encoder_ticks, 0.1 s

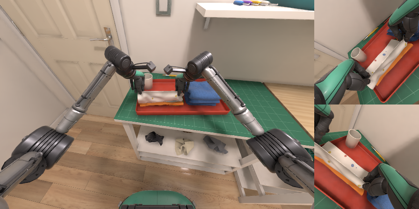R joints 57 25 -37 99 32 -92 32, 590 -113 94, -9 0 -100, 99 12 -9, 0, tips 14 42 124, 22 51 126, 5 49 125, -13 47 122, -28 49 109. L joints 59 22 -37 100 34 -95 29, 577 83 113, -10 0 -100, -97 23 9, 0, tips 14 -45 123, 22 -51 126, 5 -50 125, -13 -47 122, -27 -49 109. Torso joints 191. Base. Head 0 36. Camera 170 0 456, 68 0 -73, 0 -100 0
2699,2334,1626,3172,2415,996,2412,0,14,42,124,22,51,126,5,49,125,-13,47,122,-28,49,109,2714,2299,1631,3187,2437,967,2374,0,14,-45,123,22,-51,126,5,-50,125,-13,-47,122,-27,-49,109,191,0,0,2048,2049,2457

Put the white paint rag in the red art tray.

2709,2325,1624,3150,2417,998,2406,0,19,72,108,19,31,116,5,41,121,-13,47,122,-28,49,109,2721,2293,1632,3168,2444,965,2367,0,19,-73,108,19,-31,117,5,-41,121,-13,-48,122,-27,-49,109,191,0,0,2048,2049,2457
